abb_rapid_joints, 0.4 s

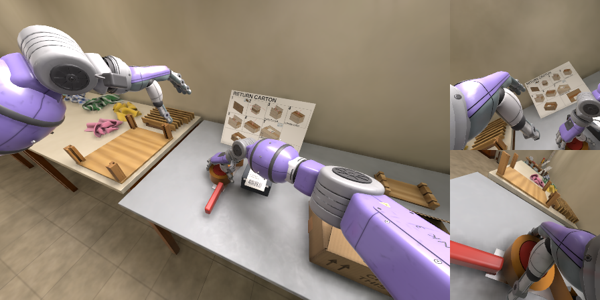R joints 90 5 -87 50 85 -41 -23, 593 94 812, 0 0 -100, 47 88 0, 96, tips 15 -22 119, 21 110 122, 4 106 125, -12 105 121. L joints 86 66 -40 122 64 -60 39, 537 192 1163, 35 -28 -89, -88 24 -42, 89, tips 15 5 124, 21 -99 126, 4 -99 125, -12 -100 122. Torso joints 447. Base. Head 7 41. Camera 163 11 1340, 75 10 -66, 13 -99 0
T_ROB_R: MoveAbsJ [90.3,4.6,-86.6,49.5,84.9,-40.6,-23.0], vmax, fine, tool0;
T_ROB_R: g_MoveTo 96.0;
T_ROB_R: Set_thumb [14.6,-21.7,118.7];
T_ROB_R: Set_index [21.2,109.6,122.4];
T_ROB_R: Set_middle [3.9,105.6,125.0];
T_ROB_R: Set_ring [-12.2,105.0,121.2];
T_ROB_L: MoveAbsJ [85.8,65.6,-40.0,121.7,64.3,-59.7,38.9], vmax, fine, tool0;
T_ROB_L: g_MoveTo 89.4;
T_ROB_L: Set_thumb [14.6,5.1,124.3];
T_ROB_L: Set_index [21.1,-99.3,125.9];
T_ROB_L: Set_middle [4.0,-99.2,125.4];
T_ROB_L: Set_ring [-12.4,-100.1,121.7];
Set_torso [447.2];
Set_base [0.0,0.0,0.0];
Set_head [7.5,41.2];

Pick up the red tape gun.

T_ROB_R: MoveAbsJ [90.2,4.4,-86.6,49.1,85.0,-40.7,-23.3], vmax, fine, tool0;
T_ROB_R: g_MoveTo 92.1;
T_ROB_R: Set_thumb [15.3,24.3,126.6];
T_ROB_R: Set_index [20.2,87.9,128.1];
T_ROB_R: Set_middle [3.8,100.2,126.1];
T_ROB_R: Set_ring [-12.3,104.9,121.2];
T_ROB_L: MoveAbsJ [85.8,65.5,-40.1,121.5,64.3,-59.6,38.7], vmax, fine, tool0;
T_ROB_L: g_MoveTo 89.5;
T_ROB_L: Set_thumb [14.8,5.2,124.3];
T_ROB_L: Set_index [21.0,-99.3,125.9];
T_ROB_L: Set_middle [3.8,-99.1,125.7];
T_ROB_L: Set_ring [-12.4,-100.0,121.7];
Set_base [-0.1,-0.2,0.0];
